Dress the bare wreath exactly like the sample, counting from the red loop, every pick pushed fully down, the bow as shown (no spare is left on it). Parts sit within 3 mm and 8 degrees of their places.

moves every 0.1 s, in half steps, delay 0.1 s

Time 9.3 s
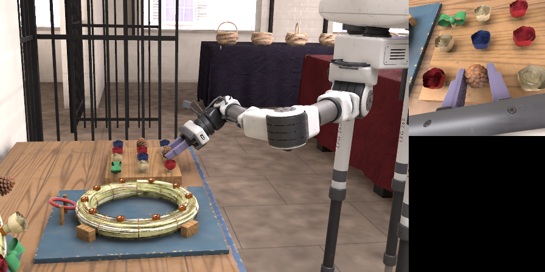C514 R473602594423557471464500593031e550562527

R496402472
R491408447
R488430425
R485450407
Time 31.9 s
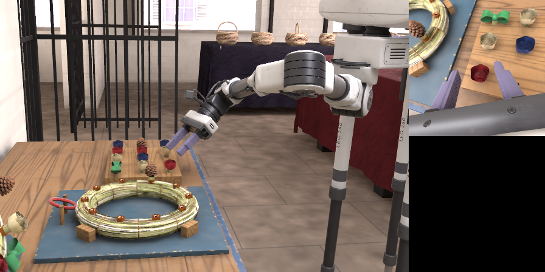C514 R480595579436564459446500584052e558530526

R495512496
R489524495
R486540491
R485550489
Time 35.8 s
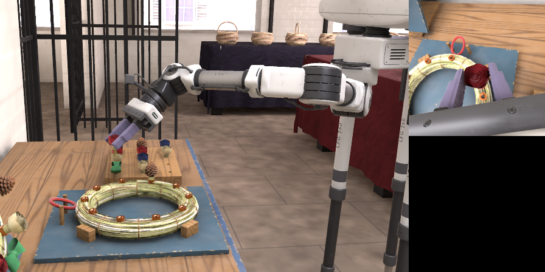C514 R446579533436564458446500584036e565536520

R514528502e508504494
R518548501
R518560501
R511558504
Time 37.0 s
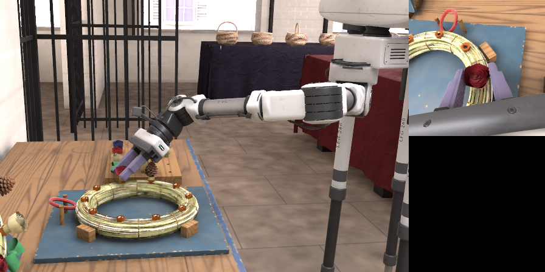C514 R450599534435564458446500584035e566546518

R500506500501500498519
hold
hold
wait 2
R500500500
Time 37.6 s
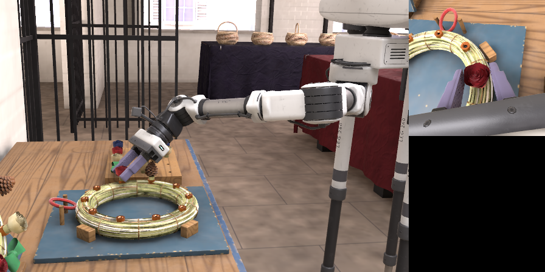C514 R450599534436564458446501584046e566546518

hold
hold
R502490501
R503476503
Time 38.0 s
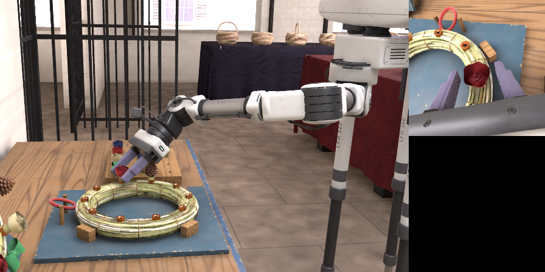C514 R450599534436565458446501584054e566546518

R509458513e506470502
R518442531e507458504
R527444556500502500500e505462506
R532464579499504502500e495472509
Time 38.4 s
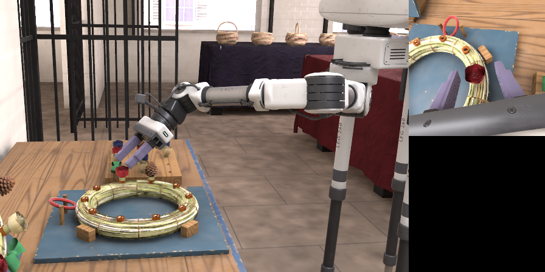C514 R454588541436564459446500584054e568539518

R532484592499506502500
R533494596499510502500
R534498599499514502500
R534500599499516502500
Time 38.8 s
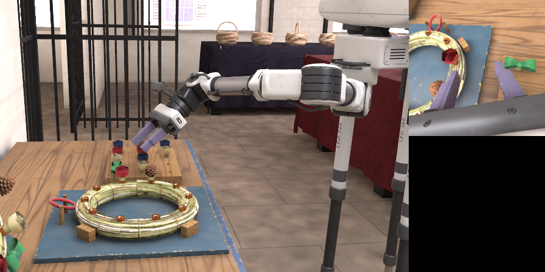C514 R461586561431563463453500588054e565536520

R532500600499516502500
R532500600499516502500e471490520
R534500600499518502500
R534500599499518502500
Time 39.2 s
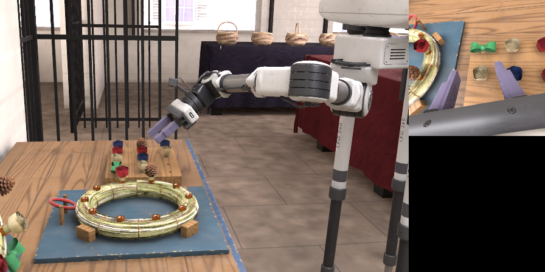C514 R467586580427561470462500593054e560535523

R534504600499516502500
R532506600499514502500
R527516596499512502500
R521528588499510502500e443508549
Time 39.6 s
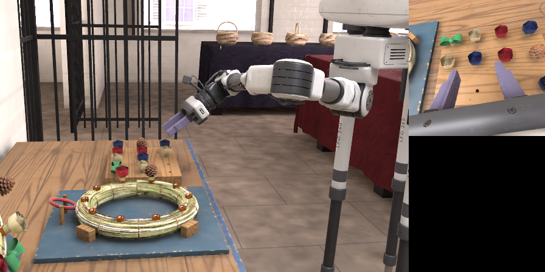C514 R474586601423560478473500596054e551535530

R511538566500508500500
R499538537
R494528513
hold
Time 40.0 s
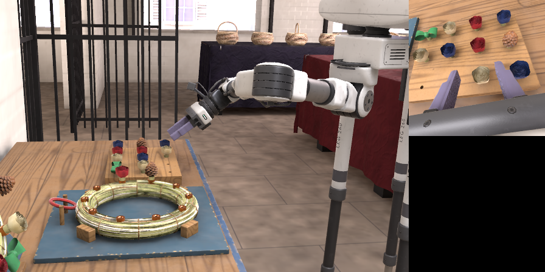C514 R475594613422560482477500597054e541538538

R498502499
hold
R500500500
R498506499
R492516498
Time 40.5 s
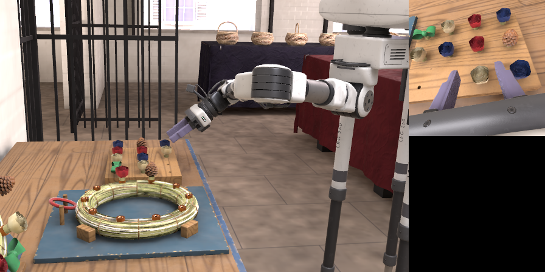C514 R475595613422560482477500597054e541539538

R484532497
R478546495
R478548495
R485538495
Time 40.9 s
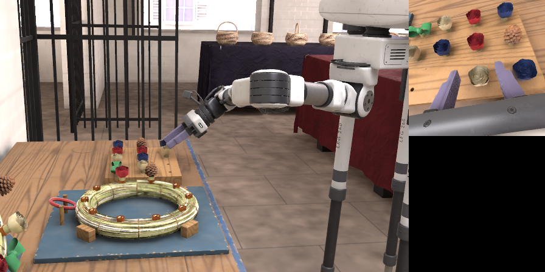C514 R472601613422560482477500597054e540543539

R492524498e494508506
hold
hold
hold
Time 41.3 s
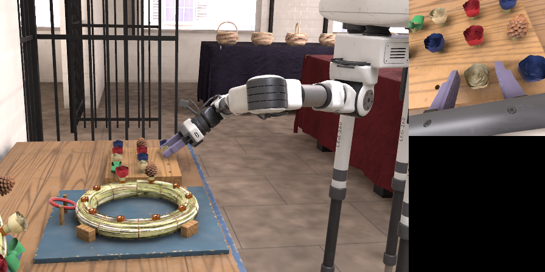C514 R470607612422560482477500597054e538546539

R498500499500500500478
hold
hold
hold
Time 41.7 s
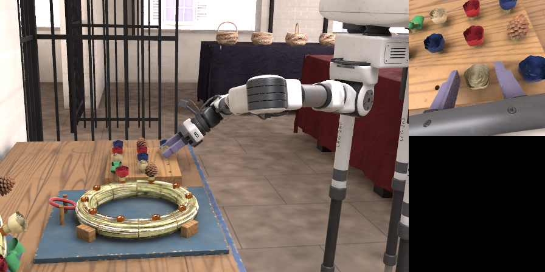C514 R469607612422560482477500597047e538546539

hold
hold
R500500500500500500494
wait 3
R500480500500500500508
R500458500
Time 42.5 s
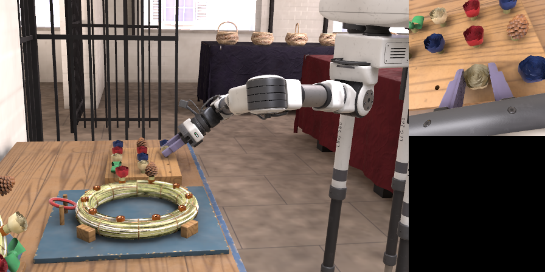C514 R469607612422560482477500597035e538546539

R501428496
R503408490
R505402470e544442474
R506410445e563446459
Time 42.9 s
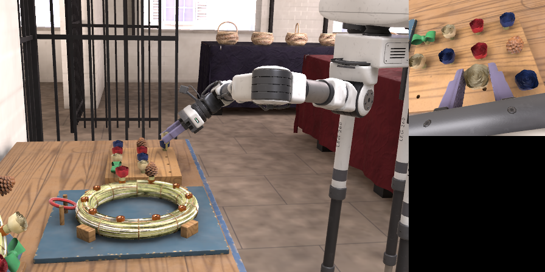C514 R470590610422560482478500597036e544535536

R510430421e580462443
R512450405
R514472395
R513486389
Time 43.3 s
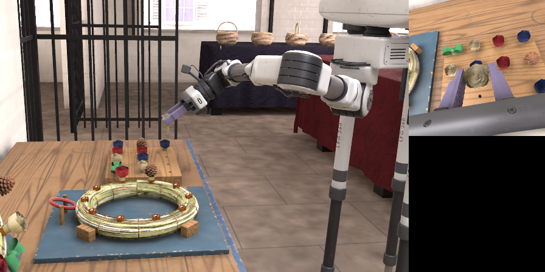C514 R472576593422560482478500597036e563530523

R513496389e604508448
R514500387e603510459
R514500387e600512466
R514500387e599514472
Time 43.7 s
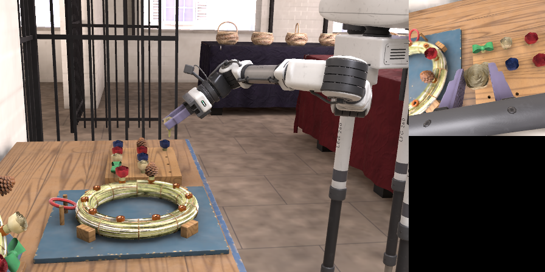C514 R475575572422560482478500597036e580532515

R513500389e592512480
R515502390e586514487
R515504392497500501500e578514491
R514510400e566512495
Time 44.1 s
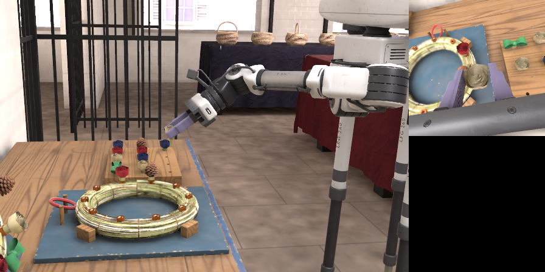C514 R479576545422560482478500597036e605536510

R510514421
R506514447
R504508474
hold
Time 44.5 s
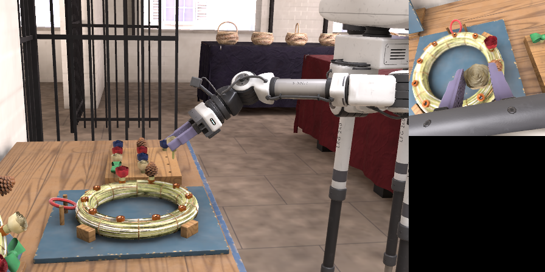C514 R481578530422559482478500598036e612538510

hold
hold
hold
R503514499500500500504
R507530498
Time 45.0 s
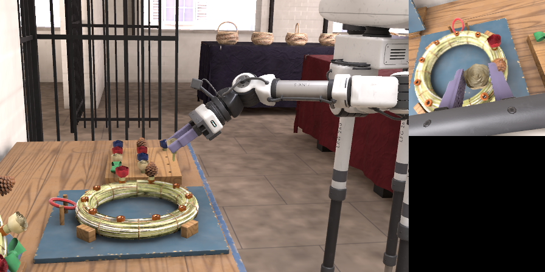C514 R481578530422559482478500597036e612538510

R509550497
R511560497e508540494
R506554500e501534496
R504542501
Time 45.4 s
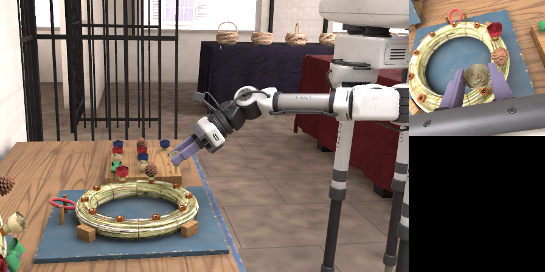C514 R483588529421559482478500597035e613545509

R502536501
R501530498
R500528500
R500524500
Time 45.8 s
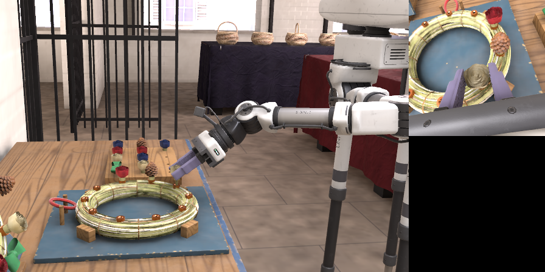C514 R483596529421559482478500598035e613551508

R500514500
hold
hold
R500506500501500498518
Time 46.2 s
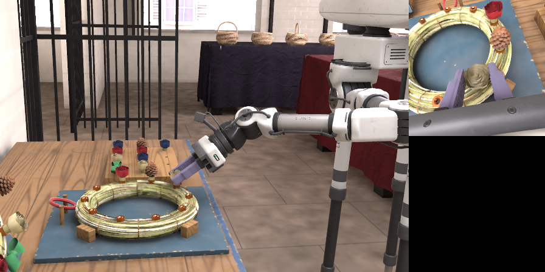C514 R483598529421559482478500598035e613554508

hold
hold
hold
hold
hold
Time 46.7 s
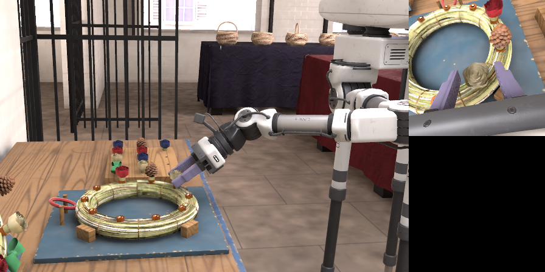C514 R483599529422559482478500597053e613554508

R500498500
R502484501
R506462502e508462502
R506434506
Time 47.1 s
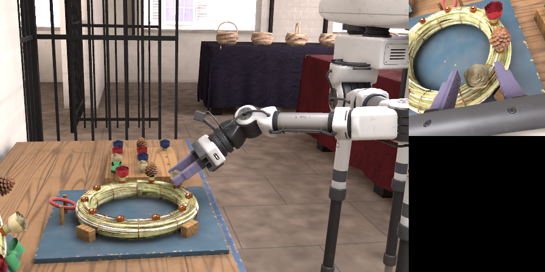C514 R484597529422559482478500598053e613553508

R506418514
R497430545e481448507
R484452579e451464504
R476474599500498500500e424482502
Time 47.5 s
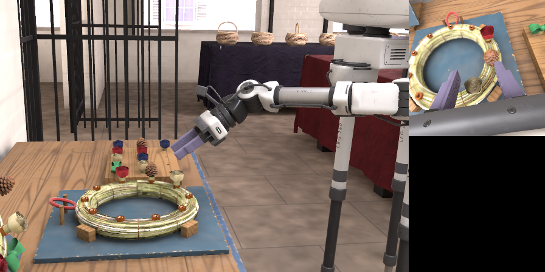C514 R484582536422559482478500597053e613541509

R473488602e411494504
R471496602499496502500e400492511
R470500604e397494516
R472500604502498501500e394494526
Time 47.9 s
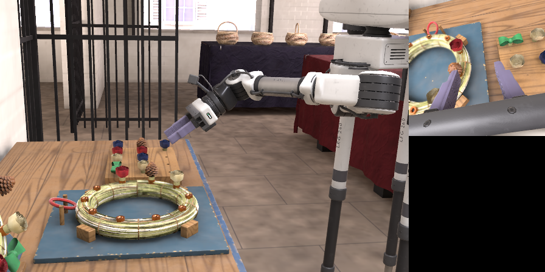C514 R477579561422559480476501597053e588538511

R473500602502496501500e391492535
R473500602499496502500e388492545
R470502604e392490552
R470502604500498500500
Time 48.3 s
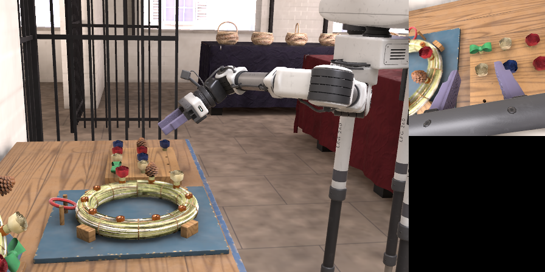C514 R470579583422558478473500596053e565536520

R471504602500496500500
R467512599
R465524594499498502500
R460546574
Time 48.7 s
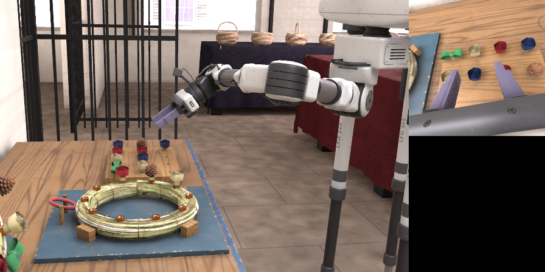C514 R464581602422558476471500596053e548536532

R459562550
R468558522
R482544505e489518509
R492522498
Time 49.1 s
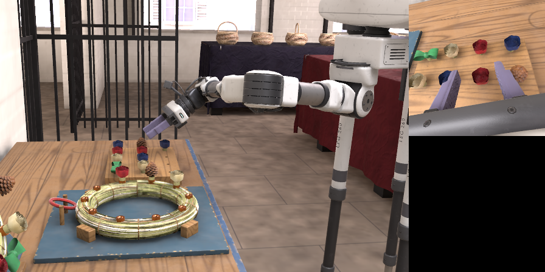C514 R456594611422557476471500596053e536544543

hold
R501502498
hold
R498502499
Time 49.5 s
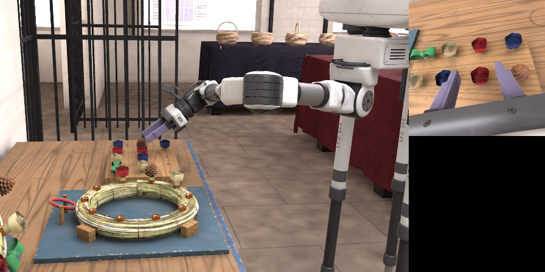C514 R456595610422557476471500596053e536544543

R494510498
R490524497
R485540495
R481548494
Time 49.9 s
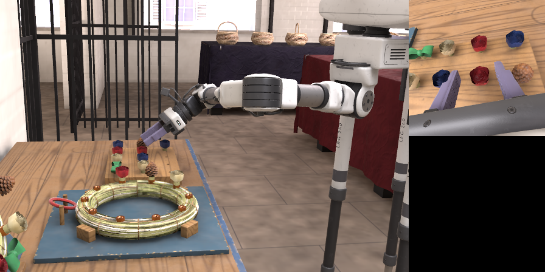C514 R454599610422557476471500596053e535547543

R483544495
R489532496
R492516498
hold
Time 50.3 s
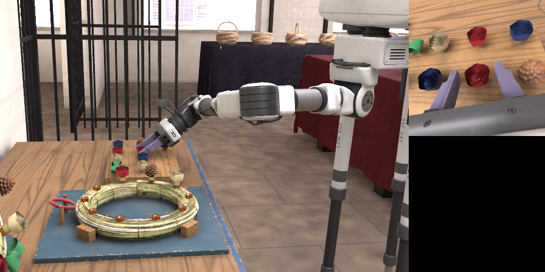C514 R451607609422557476471500596053e534551544

hold
R502500501500500500478
hold
hold
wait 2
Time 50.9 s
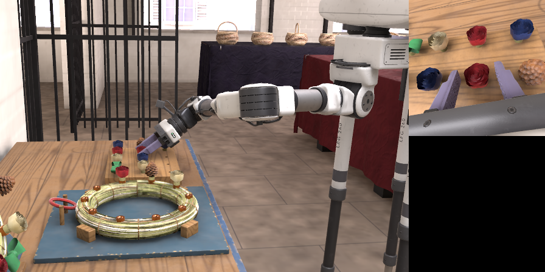C514 R451607609422557476471500596042e534551544

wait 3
R500500500500500500495
hold
hold
R500480500500500500508
R500458500
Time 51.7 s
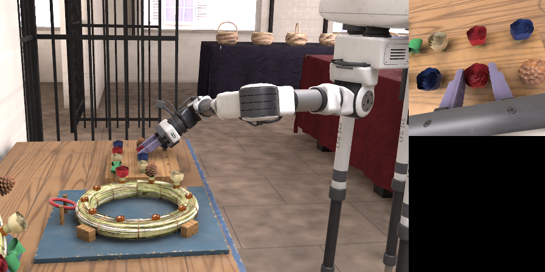C514 R451605609422557476471500596035e534551544

R501428496e510454495
R503408490
R509402471
R516410448
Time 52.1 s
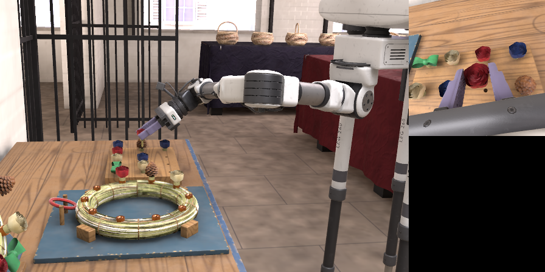C514 R452587606422557476471500596035e538540541

R522430423
R526452408
R529472398e585482434
R531484394e590488438
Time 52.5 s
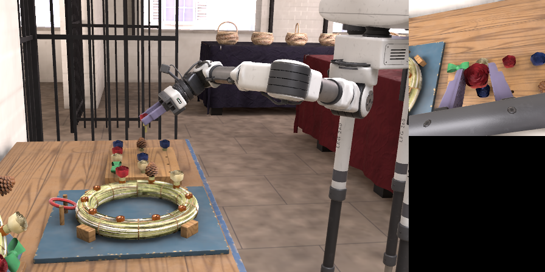C514 R458576588422557476471500596036e554535527

R533494393e594502441
R533500393e599508445
R531502392e598506455
R533500393
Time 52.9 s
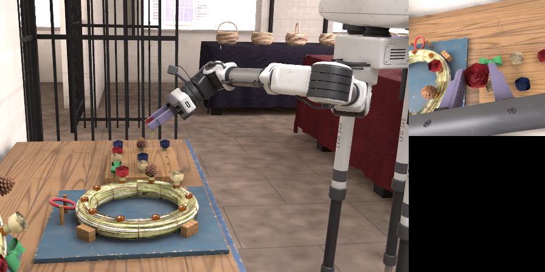C514 R464575567422557476471500596036e570535518

R533500393
R531500392e596508475
R531500392e591502484
R533500393
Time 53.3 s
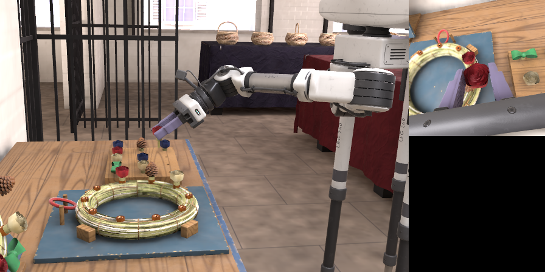C514 R472575542422558476471500596036e596537510

R533500393
R533500393e576504498
R533500393e568498502
R533500393e561498504
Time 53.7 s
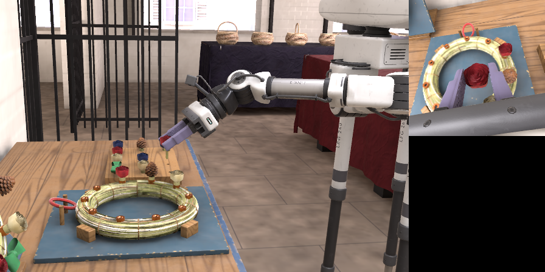C514 R480575519422558477471500596036e613538510

R532506395e551502505
R528510402e542504505
R521512425e530506503
R515514450498498499500
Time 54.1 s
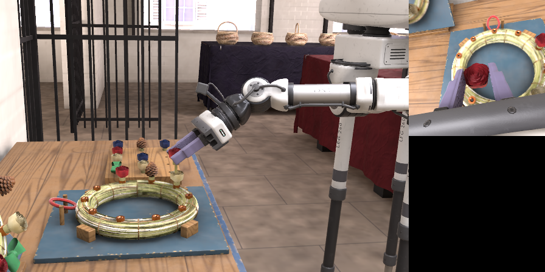C514 R485577500422558477471500596036e621538511

R508510475
hold
hold
hold
R504514499500500500504
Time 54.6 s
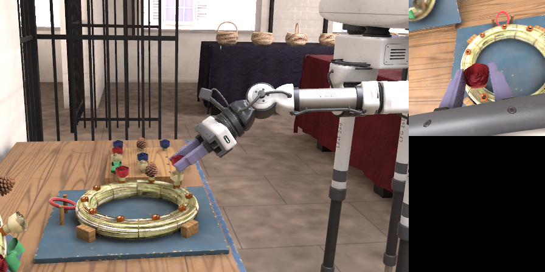C514 R487578496422558476470500596036e623539511

R509530499
R511548497
R509560497
R505554497
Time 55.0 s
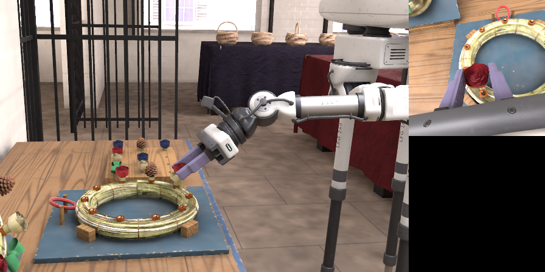C514 R488584495422558476471500596035e624543510

R503544499
R502534501e501522498
R500530500e503514499
R500526500
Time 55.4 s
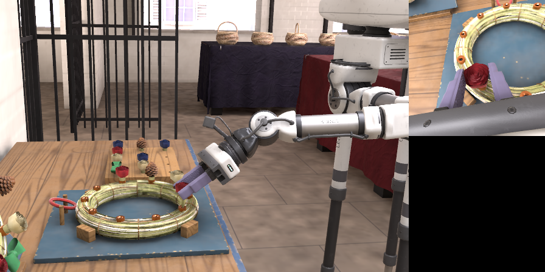C514 R489594495422558476471500596035e625551510

R500524500
R500516500
hold
hold
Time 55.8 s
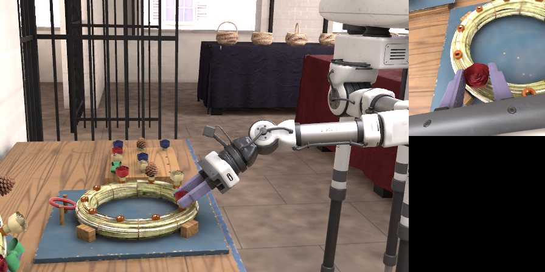C514 R489598495422557476471500596035e625554509

R500506500501500498519
hold
hold
hold
hold
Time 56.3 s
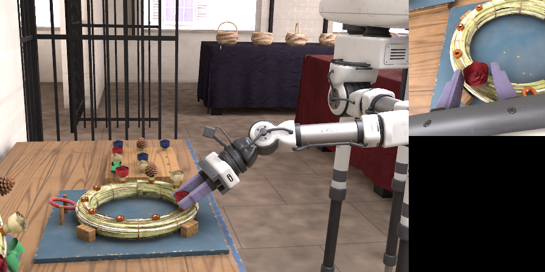C514 R489599495422558476470500596049e625554509

hold
R502490501
R504474501
R505448504
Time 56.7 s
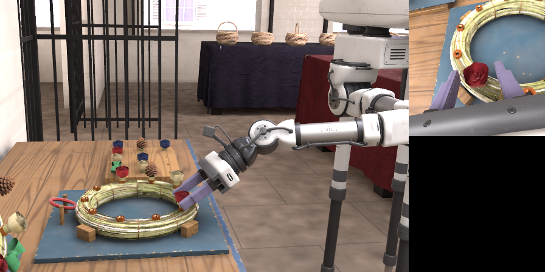C514 R489597495422558476471500596054e625552510

R508424509e510442507
R503420530e506440508
R491438562e491462503
R479464588e476486497
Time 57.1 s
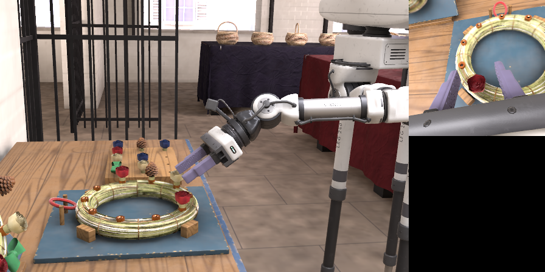C514 R490582502422558476470500596054e625542511

R472484598499498502500e461500492
R471494602e446504492
R470498604501498503500e440506492
R470500604e428508495
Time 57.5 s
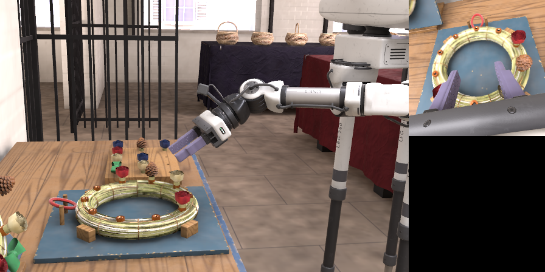C514 R483579523422557475469500595054e615542509

R471500602500496500500e417506497
R471500602e411498502
R470500604499498502500e407492509
R471502602499498502500
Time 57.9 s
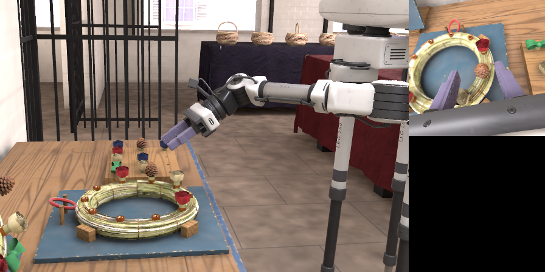C514 R478579543422556473467500594054e601543509

R471504602500496500500
R467508601
R464518598499498502500e393502536
R462536582499498502500e403514537
